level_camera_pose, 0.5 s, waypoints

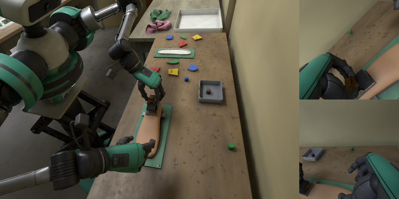R -76 451 286, 18 64 75, 97 0 -23, 33, tips 15 14 124, 15 79 126, 6 44 74, -10 40 66, -21 40 59. L -45 481 490, -1 100 1, -93 -1 38, 22, tips 17 -27 124, 24 -63 126, 6 -65 125, -10 -40 60, -21 -40 54. Base. Camera 595, -8 70 71, 99 11 0
R481613322518564575597500477033t500500500i500500500m500500500r500500500l500500500 L489620372499600501407499538022t500500500i500500500m500500500r500500500l500500500 B500500500

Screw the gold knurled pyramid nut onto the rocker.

L489620373499600499479501598008t498484496i499509498m500507497r500499498l500499498
